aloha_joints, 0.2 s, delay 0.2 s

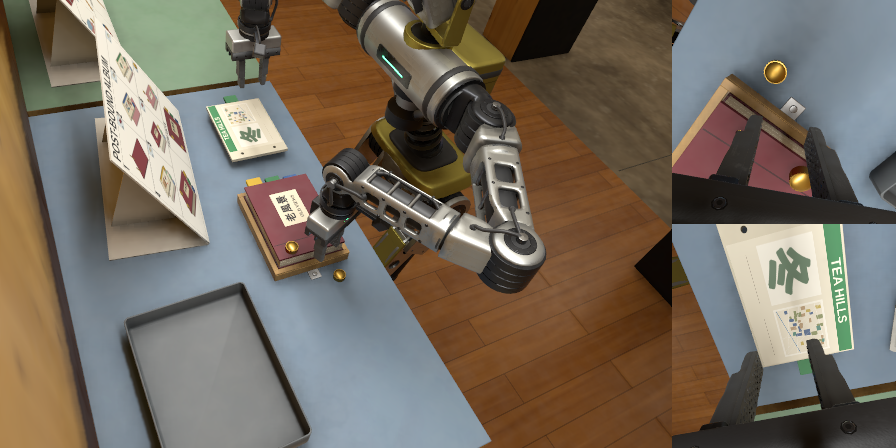R joints 114 69 -105 135 -79 89 -22, 307 -239 140, 0 0 -100, 100 -6 0, 40. L joints 91 61 -92 126 90 -89 -2, 350 221 88, 0 0 -100, 92 39 0, 38. Torso joints 389. Base. Camera 759 708 906, -42 -49 -76, -86 49 16
[1.583, 1.070, -1.607, 2.203, 1.564, -1.547, -0.037, 0.34, 1.994, 1.197, -1.838, 2.353, -1.371, 1.554, -0.376, 0.36, 0.389, 0.000, 0.000, 0.000]

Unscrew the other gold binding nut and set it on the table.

[1.600, 0.909, -1.609, 2.049, 1.577, -1.553, -0.310, 0.34, 2.000, 1.196, -1.833, 2.351, -1.362, 1.560, -0.376, 0.36, 0.386, 0.000, 0.000, 0.000]
